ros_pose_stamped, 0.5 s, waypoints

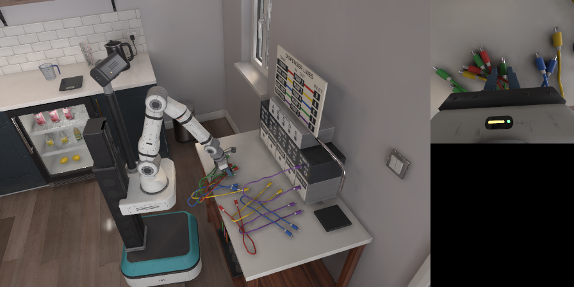R 490 -32 806, 39 2 -92, 2 -100 -1, 21. Base. Camera 334 -1244 1997, 6 78 -63, 99 -12 -6
pose: {position: {x: 0.4900, y: -0.0321, z: 0.8065}, orientation: {x: -0.979, y: -0.007, z: -0.201, w: 0.006}}
gripper: {position: 0.0214}
base: {forward: 0.0000, left: 0.0000, turn_left: 0.000}

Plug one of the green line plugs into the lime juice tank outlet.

pose: {position: {x: 0.4920, y: -0.0363, z: 0.8154}, orientation: {x: -0.979, y: -0.007, z: -0.202, w: 0.003}}
gripper: {position: 0.0213}
base: {forward: -0.0001, left: 0.0000, turn_left: 0.000}
